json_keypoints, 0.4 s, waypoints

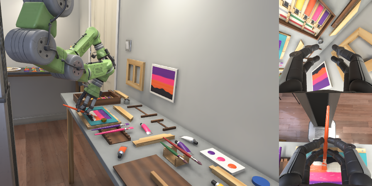R 240 57 62, -50 -1 -87, -5 100 2, 5, tips 18 -9 146, 18 12 146, -18 10 146, -18 -12 146. L 506 354 229, 44 -16 -88, 76 60 27, 33, tips 19 24 146, 18 -25 146, -18 -24 147, -18 24 146. Base. Camera 4 -923 419, 49 84 -25, 87 -49 7
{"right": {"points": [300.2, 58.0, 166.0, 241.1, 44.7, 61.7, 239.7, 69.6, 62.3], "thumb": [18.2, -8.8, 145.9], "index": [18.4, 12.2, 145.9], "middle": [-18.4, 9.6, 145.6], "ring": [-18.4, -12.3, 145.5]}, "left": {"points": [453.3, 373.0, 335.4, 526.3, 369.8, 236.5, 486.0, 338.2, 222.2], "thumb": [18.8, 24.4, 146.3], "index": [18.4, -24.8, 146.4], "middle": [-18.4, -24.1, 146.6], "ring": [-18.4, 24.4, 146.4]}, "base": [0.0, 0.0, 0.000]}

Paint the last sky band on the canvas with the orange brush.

{"right": {"points": [301.2, 138.1, 165.5, 241.4, 127.9, 61.5, 240.4, 147.8, 62.1], "thumb": [18.1, 6.1, 138.4], "index": [18.4, -8.5, 136.1], "middle": [-18.4, -10.8, 135.5], "ring": [-18.4, 8.4, 136.0]}, "left": {"points": [453.7, 374.0, 335.0, 526.8, 370.8, 236.2, 486.1, 338.8, 221.7], "thumb": [18.5, 25.1, 146.4], "index": [18.4, -24.8, 146.5], "middle": [-18.4, -24.4, 146.7], "ring": [-18.4, 24.8, 146.3]}, "base": [0.0, 0.1, 0.000]}
